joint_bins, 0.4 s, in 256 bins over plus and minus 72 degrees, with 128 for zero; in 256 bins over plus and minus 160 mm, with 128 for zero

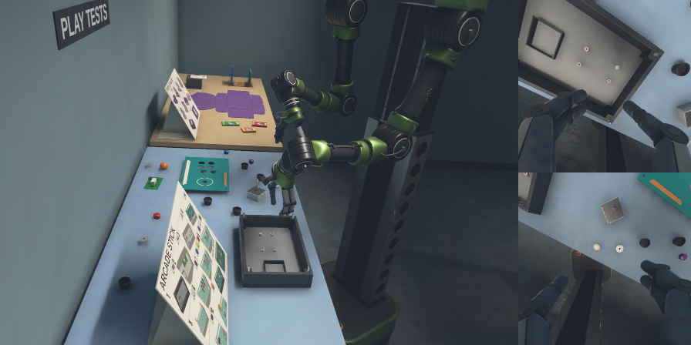R joints 0 -16 131 44 -112 103, 333 -150 224, 0 0 -100, 8 -100 0, 102, tips 0 -60 145, 12 59 147, -12 59 147. L joints -9 14 83 40 -93 97, 543 80 134, 0 0 -100, -8 -100 0, 52, tips 0 35 146, 12 -33 147, -12 -33 147. Torso joints 816. Base. Camera 1264 919 820, -53 -71 -46, -82 56 8

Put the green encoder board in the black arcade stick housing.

128 128 128 128 128 128 206 128 128 128 128 128 128 128 128 128 128 128 128 128 128 128 105 128 128 128 128 128 128 128 128 128 128 192 125 104
